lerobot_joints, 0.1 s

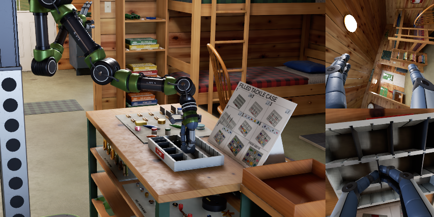R joints 38 29 60 -29 -71 -121, 522 -608 53, 0 11 -99, 3 99 11, 0, tips 0 -8 144, 12 6 146, -12 7 146. L joints 48 -6 143 0 -70 0, 410 586 478, 64 71 29, 19 22 -96, 126, tips 0 75 145, 12 -74 147, -12 -74 147. Torso joints 732. Base. Camera -250 -2331 718, 35 90 -26, 93 -36 1
{"right_j1.pos": 37.5, "right_j2.pos": 29.5, "right_j3.pos": 59.9, "right_j4.pos": -28.9, "right_j5.pos": -70.7, "right_j6.pos": -120.5, "right_grip.pos": 0, "right_thumb_x.pos": 0.0, "right_thumb_y.pos": -8.1, "right_thumb_z.pos": 143.9, "right_index_x.pos": 11.5, "right_index_y.pos": 5.5, "right_index_z.pos": 146.1, "right_middle_x.pos": -11.5, "right_middle_y.pos": 6.5, "right_middle_z.pos": 145.8, "left_j1.pos": 48.3, "left_j2.pos": -6.4, "left_j3.pos": 143.3, "left_j4.pos": 0.3, "left_j5.pos": -69.8, "left_j6.pos": -0.3, "left_grip.pos": 100, "left_thumb_x.pos": 0.0, "left_thumb_y.pos": 75.2, "left_thumb_z.pos": 145.4, "left_index_x.pos": 11.5, "left_index_y.pos": -74.0, "left_index_z.pos": 146.6, "left_middle_x.pos": -11.5, "left_middle_y.pos": -74.0, "left_middle_z.pos": 146.6, "t1.pos": 731.6, "forward.pos": 0.0, "left.pos": 0.0, "turn_left.pos": 0.0}

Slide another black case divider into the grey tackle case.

{"right_j1.pos": 37.5, "right_j2.pos": 29.6, "right_j3.pos": 58.4, "right_j4.pos": -29.1, "right_j5.pos": -69.5, "right_j6.pos": -119.9, "right_grip.pos": 0, "right_thumb_x.pos": 0.0, "right_thumb_y.pos": 8.7, "right_thumb_z.pos": 135.1, "right_index_x.pos": 11.5, "right_index_y.pos": -11.1, "right_index_z.pos": 137.4, "right_middle_x.pos": -11.5, "right_middle_y.pos": -7.8, "right_middle_z.pos": 139.2, "left_j1.pos": 48.3, "left_j2.pos": -6.4, "left_j3.pos": 143.3, "left_j4.pos": 0.3, "left_j5.pos": -69.8, "left_j6.pos": -0.3, "left_grip.pos": 100, "left_thumb_x.pos": 0.0, "left_thumb_y.pos": 75.2, "left_thumb_z.pos": 145.4, "left_index_x.pos": 11.5, "left_index_y.pos": -74.1, "left_index_z.pos": 146.5, "left_middle_x.pos": -11.5, "left_middle_y.pos": -74.1, "left_middle_z.pos": 146.5, "t1.pos": 731.6, "forward.pos": 0.1, "left.pos": 0.1, "turn_left.pos": 0.0}
